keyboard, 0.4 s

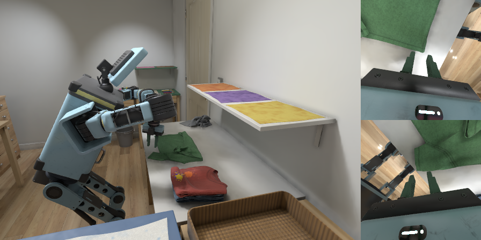R -167 508 1053, -13 99 1, 97 13 -20, 31. L -184 522 1359, 6 100 -5, -96 5 -26, 30. Base. Camera 598, 0 33 95, 100 1 0

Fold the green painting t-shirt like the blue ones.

R> a6 f5 s2 e4 L> a2 f4 s1
